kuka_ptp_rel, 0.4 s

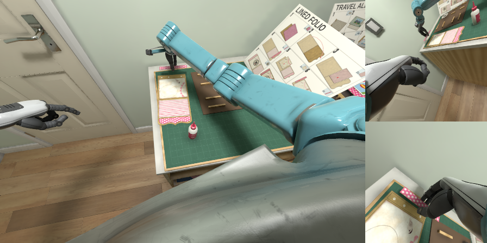R joints 65 10 -38 54 8 -76 46, 691 -226 74, -3 -5 -100, 92 -40 -1, 18, tips 15 28 125, 21 60 125, 4 61 125. L joints 71 69 -67 116 84 -53 -5, 471 238 158, 3 -3 -100, -65 76 -4, 0, tips 32 -78 94, 29 -110 121, 5 -40 64. Torso joints 293. Base. Camera 134 -27 532, 46 -21 -86, -41 -91 0

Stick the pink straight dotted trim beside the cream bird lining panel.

R: PTP_REL {A1 -0.03, A2 -0.04, A3 -0.07, A4 0.23, A5 -0.10, A6 -0.22, A7 0.11}
R: GRIP(14.7)
L: PTP_REL {A1 -0.09, A2 0.24, A3 0.03, A4 0.02, A5 0.21, A6 0.17, A7 -0.25}
SET_base({forward 0.3, left 0.8, turn_left 0.82})
